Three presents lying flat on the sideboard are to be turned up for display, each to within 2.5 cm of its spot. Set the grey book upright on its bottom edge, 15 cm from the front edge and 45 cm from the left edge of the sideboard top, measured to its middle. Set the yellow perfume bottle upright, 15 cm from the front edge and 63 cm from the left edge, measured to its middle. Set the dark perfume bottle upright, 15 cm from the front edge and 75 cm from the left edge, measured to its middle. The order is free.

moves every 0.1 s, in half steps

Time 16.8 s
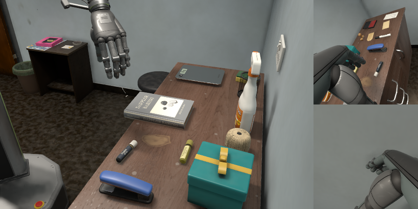C532 R309566296578513439439497421114t518487647i525624648m505625649r485625645l467623622e247613408 L459583441500600500457499590114t518513647i525376648m505376649r485375645l467377622e460495543

R497498500 L497496503
Lm500502500
Li498500500m500523498r500513501l500503501
Li495500500m500552482r500549492l502526508
R497498503 Li494500499m502562455r502569465l507563495
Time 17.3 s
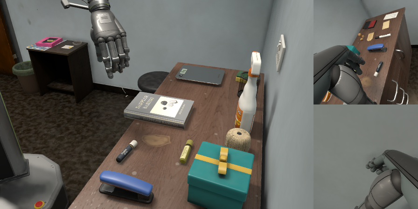C532 R309566296578514439439497421114t518487647i525624648m505625649r485625645l467623622e247613408 L459583441499600500457499590104t518513647i523376648m504405644r485397645l467386626e460495543

Lm503543450r503556438l509570461
Lm502517466r503524447l506543446
Ll501510460
Lm500501493l500499485
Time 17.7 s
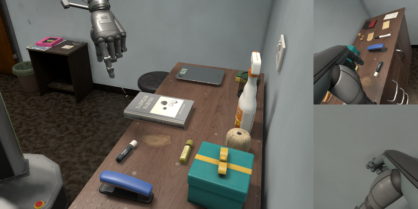C532 R309566297578513439439497421114t518487647i525624648m505625649r485625645l467623622e247613408 L459583441499600500457499590083t518513647i519376647m507448593r488452580l474455575e460496543

Lm500500495r500500498l501500497
Ll501500498
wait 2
Ll500499499
Lt500499501i499508502l500499498
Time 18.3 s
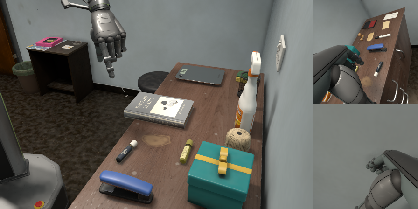C532 R309566297578513439439497421114t518487647i525624648m505625649r485625645l467623622e247613408 L459583441499600500457499590083t518513647i519376647m507448589r488452579l475454573e460496543

L508502500497496503500t500495501i499511502
L523508498493492504500t500492501i500513501
L547520491489484508500t500490501i500511500
L567530486484478512500t500490501i500510500
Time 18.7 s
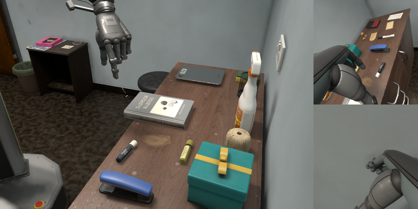C532 R309566296578513439439497421114t518487647i525624648m505625649r485625645l467623622e247613408 L462585440497600497454501589068t518506648i518392649m507448589r488452579l475454571e460500545

L585542479480474517500t500494500i500510500
L597548476477470519500i500510500
L601552472474468519500t500498498i500510500
L602552471474466519500t500495500i500510500
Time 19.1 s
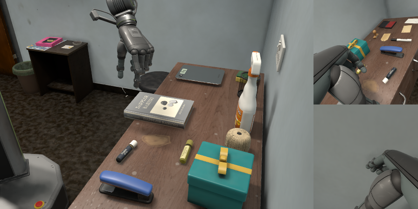C532 R309566297578514439439497421114t518487647i525624648m505625649r485625645l467623622e247613408 L480594434486597482438506578052t518497648i518406649m507448589r488452579l475454571e458523548

L604554469476466518500t500491500i500505500
L607556469477466519500t500490500i500504500
L607558467477468519500t500489500
L608562465478468518500t500489500
